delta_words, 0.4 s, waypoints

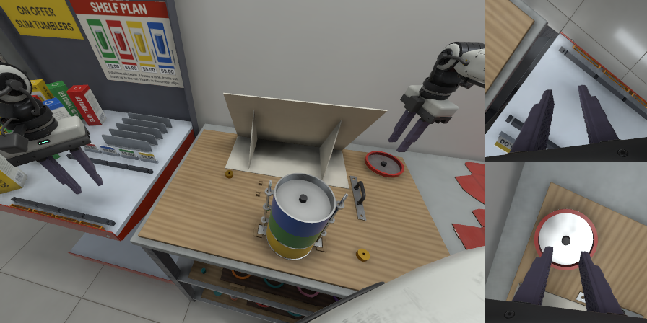R 504 412 495, 0 100 0, 3 0 -100, 38. L -390 391 313, 0 100 0, -83 0 -55, 36. Base. Head -21 45. Camera 532, 0 71 71, 100 0 0

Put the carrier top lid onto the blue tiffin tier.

R right 1 down 87 away 1 cw 1 E500500
